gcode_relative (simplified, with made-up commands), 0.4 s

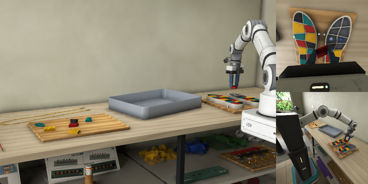R -279 -614 127, 1 0 -100, -100 -8 0, 38. Base. Camera 1294 1014 492, -47 -86 -19, -88 48 1

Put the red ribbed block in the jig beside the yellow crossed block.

G91 G1 X-68.6 Y7.3 Z-24.8 A0.0 B-0.2 C-15.8 S34.4
